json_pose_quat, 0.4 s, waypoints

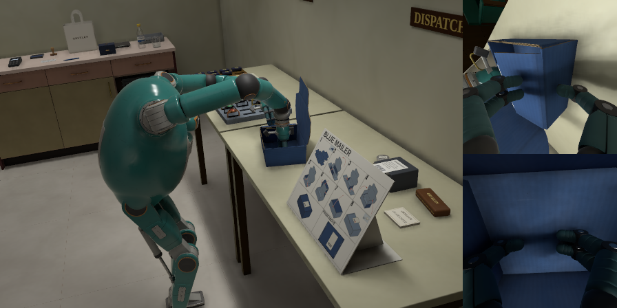R 540 -64 2, 2 1 -100, 11 99 1, 46, tips 0 -32 129, 12 31 130, -12 31 131. L 526 94 78, 3 -75 -66, 20 65 -73, 47, tips 0 33 129, 12 -32 131, -12 -31 131. Base. Camera 137 -1888 879, 9 91 -41, 99 -13 -9
{"right": {"position": [0.540, -0.064, 0.002], "rotation": [0.011, 0.053, 0.999, 0.005], "gripper": 0.046, "thumb": [0.000, -0.032, 0.129], "index": [0.012, 0.031, 0.130], "middle": [-0.012, 0.031, 0.131]}, "left": {"position": [0.526, 0.094, 0.078], "rotation": [0.056, 0.087, 0.908, -0.407], "gripper": 0.047, "thumb": [0.000, 0.033, 0.129], "index": [0.012, -0.032, 0.131], "middle": [-0.012, -0.031, 0.131]}, "base": [0.000, 0.000, 0.000]}

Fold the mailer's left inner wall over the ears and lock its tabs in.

{"right": {"position": [0.540, -0.065, -0.010], "rotation": [0.009, 0.054, 0.999, 0.000], "gripper": 0.052, "thumb": [0.000, -0.033, 0.132], "index": [0.012, 0.041, 0.135], "middle": [-0.012, 0.033, 0.133]}, "left": {"position": [0.533, 0.094, 0.068], "rotation": [0.056, 0.086, 0.908, -0.405], "gripper": 0.045, "thumb": [0.000, 0.032, 0.130], "index": [0.012, -0.030, 0.131], "middle": [-0.012, -0.029, 0.130]}}
